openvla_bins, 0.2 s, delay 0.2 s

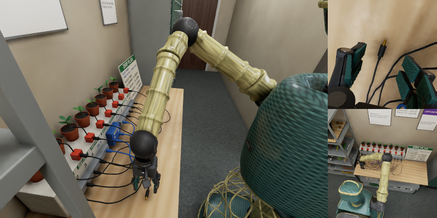R -70 300 598, -3 83 56, -99 -10 9, 66. Base. Camera 652, 3 -83 -55

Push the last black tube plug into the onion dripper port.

129 136 138 128 129 129 53 128 128 128
